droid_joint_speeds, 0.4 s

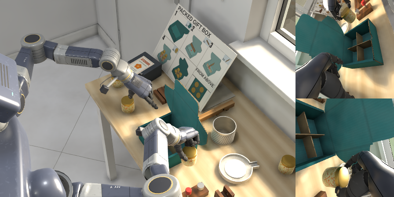R joints 31 103 -108 94 56 -55 42, 586 -132 936, 21 -36 -91, 87 50 0, 31, tips 15 15 124, 16 78 125, 7 45 63, -10 42 57, -21 41 51. L joints 50 85 -89 91 85 -51 -24, 564 161 932, 22 13 -97, -50 87 0, 71, tips 16 12 123, 15 -105 124, 6 -43 74, -10 -40 66, -21 -39 60. Torso joints 537. Base. Camera 60 -774 2104, 33 59 -74, 86 -50 -1

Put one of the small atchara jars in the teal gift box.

[-0.02, -0.02, 0.03, -0.12, 0.27, 0.45, -0.74, 0.83, 0.000, 0.000, 0.000, 0.000, 0.000, 0.000, 0.000, 0.000, 0.000, 0.001, 0.004, -0.002, -0.001, 0.002, 0.000, 0.00, 0.00, 0.00, 0.00, 0.00, 0.00, 0.00, 0.26, 0.000, 0.000, 0.000, 0.000, 0.000, 0.000, 0.000, 0.000, 0.000, 0.000, 0.000, 0.000, 0.000, 0.000, 0.000, 0.002, 0.000, 0.000, 0.000]
